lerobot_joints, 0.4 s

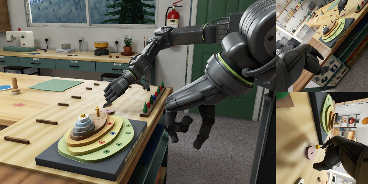R joints 82 57 -105 110 25 -36 14, 579 -206 56, 59 -32 -74, 48 88 0, 36, tips 13 6 104, 13 72 105, 5 37 62, -9 34 55, -18 33 50. L joints 93 78 -87 100 105 -60 -24, 508 345 182, 0 0 -100, -73 68 0, 14, tips 12 -21 104, 13 -58 106, 6 -37 62, -8 -34 55, -18 -33 50. Torso joints 667. Base. Camera 663 649 366, -22 -93 -30, -97 23 1
{"right_j1.pos": 82.1, "right_j2.pos": 57.0, "right_j3.pos": -104.7, "right_j4.pos": 110.4, "right_j5.pos": 25.3, "right_j6.pos": -36.4, "right_j7.pos": 13.8, "right_grip.pos": 44, "right_thumb_x.pos": 12.5, "right_thumb_y.pos": 6.1, "right_thumb_z.pos": 104.2, "right_index_x.pos": 12.8, "right_index_y.pos": 72.3, "right_index_z.pos": 105.4, "right_middle_x.pos": 5.3, "right_middle_y.pos": 36.5, "right_middle_z.pos": 62.2, "right_ring_x.pos": -8.7, "right_ring_y.pos": 34.1, "right_ring_z.pos": 55.4, "right_little_x.pos": -18.1, "right_little_y.pos": 32.5, "right_little_z.pos": 50.1, "left_j1.pos": 92.6, "left_j2.pos": 77.8, "left_j3.pos": -87.2, "left_j4.pos": 100.2, "left_j5.pos": 105.5, "left_j6.pos": -60.4, "left_j7.pos": -23.6, "left_grip.pos": 17, "left_thumb_x.pos": 12.2, "left_thumb_y.pos": -20.9, "left_thumb_z.pos": 104.3, "left_index_x.pos": 12.7, "left_index_y.pos": -58.3, "left_index_z.pos": 105.7, "left_middle_x.pos": 5.6, "left_middle_y.pos": -36.6, "left_middle_z.pos": 62.0, "left_ring_x.pos": -8.1, "left_ring_y.pos": -33.7, "left_ring_z.pos": 55.2, "left_little_x.pos": -17.7, "left_little_y.pos": -32.7, "left_little_z.pos": 49.8, "t1.pos": 667.4, "forward.pos": 0.0, "left.pos": 0.0, "turn_left.pos": 0.0}

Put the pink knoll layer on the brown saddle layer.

{"right_j1.pos": 77.2, "right_j2.pos": 55.7, "right_j3.pos": -103.6, "right_j4.pos": 107.1, "right_j5.pos": 20.0, "right_j6.pos": -33.4, "right_j7.pos": 15.8, "right_grip.pos": 45, "right_thumb_x.pos": 12.7, "right_thumb_y.pos": 5.4, "right_thumb_z.pos": 104.4, "right_index_x.pos": 12.8, "right_index_y.pos": 72.4, "right_index_z.pos": 105.4, "right_middle_x.pos": 5.3, "right_middle_y.pos": 36.6, "right_middle_z.pos": 62.0, "right_ring_x.pos": -8.8, "right_ring_y.pos": 34.2, "right_ring_z.pos": 55.0, "right_little_x.pos": -17.6, "right_little_y.pos": 32.6, "right_little_z.pos": 49.5, "left_j1.pos": 92.6, "left_j2.pos": 77.8, "left_j3.pos": -87.2, "left_j4.pos": 100.2, "left_j5.pos": 105.4, "left_j6.pos": -60.4, "left_j7.pos": -23.6, "left_grip.pos": 17, "left_thumb_x.pos": 12.3, "left_thumb_y.pos": -20.7, "left_thumb_z.pos": 104.3, "left_index_x.pos": 12.6, "left_index_y.pos": -58.3, "left_index_z.pos": 105.7, "left_middle_x.pos": 5.5, "left_middle_y.pos": -36.4, "left_middle_z.pos": 61.4, "left_ring_x.pos": -8.1, "left_ring_y.pos": -33.8, "left_ring_z.pos": 54.7, "left_little_x.pos": -17.5, "left_little_y.pos": -32.7, "left_little_z.pos": 49.9, "t1.pos": 667.3, "forward.pos": 0.0, "left.pos": 0.0, "turn_left.pos": 0.0}
